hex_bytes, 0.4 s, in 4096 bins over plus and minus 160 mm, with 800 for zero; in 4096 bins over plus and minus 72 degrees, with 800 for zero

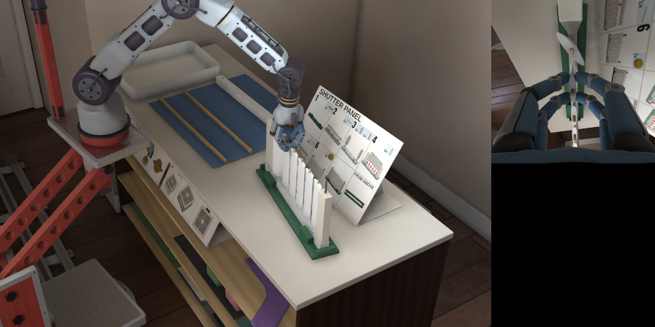R 126 1193 1761, -1 100 0, 94 0 34, 6, tips 18 -12 146, 18 10 145, -18 10 145, -18 -11 145. Base. Camera 1404, 0 58 81, 100 0 0

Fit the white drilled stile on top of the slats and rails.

800800807800800800FA58007F48068008268158008248128007DD80F800800800
